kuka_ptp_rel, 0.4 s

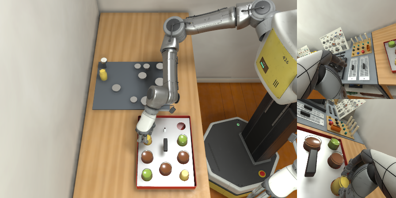R joints 69 32 -86 92 45 -42 50, 679 38 78, -2 3 -100, 75 67 1, 26, tips 15 28 134, 26 70 136, 7 71 135, -11 47 60. L joints 66 131 -65 133 -91 52 -133, 384 449 362, 0 0 -100, -95 -30 0, 104, tips 9 10 133, 25 -112 135, 6 -113 135, -11 -113 131. Torso joints 790. Base. Camera 809 595 1268, -13 -54 -83, -97 24 0

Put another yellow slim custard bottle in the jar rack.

R: PTP_REL {A1 -0.17, A2 -0.21, A3 -0.03, A4 -0.30, A5 -0.14, A6 0.12, A7 -0.04}
R: GRIP(11.9)
R: SET_thumb({thumb_x 1.5, thumb_y -16.0, thumb_z 4.5})
R: SET_index({index_x 2.2, index_y 9.0, index_z 2.5})
R: SET_middle({middle_x 0.3, middle_y 4.8, middle_z 1.9})
